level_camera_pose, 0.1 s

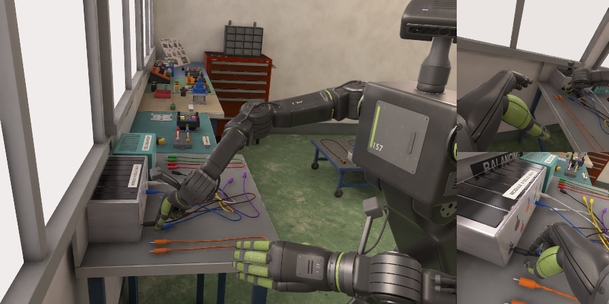R -159 565 888, -45 89 -6, -13 0 99, 9, tips 15 30 124, 15 64 125, 7 43 74, -10 40 66, -21 39 60. L 99 412 570, -30 53 79, 95 23 21, 96, tips 15 12 123, 21 -106 124, 4 -106 125, -13 -107 122, -28 -104 102. Base. Camera 602, 2 36 93, 100 -6 0
R460641472455589494487500599009t500500500i500500500m500500500r500500500l500500500 L525603392470553579595523521096t500500500i500500500m500500500r500500500l500500500 B500500500

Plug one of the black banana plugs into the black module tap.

R460641472455589494487500599008t500502500i500498500
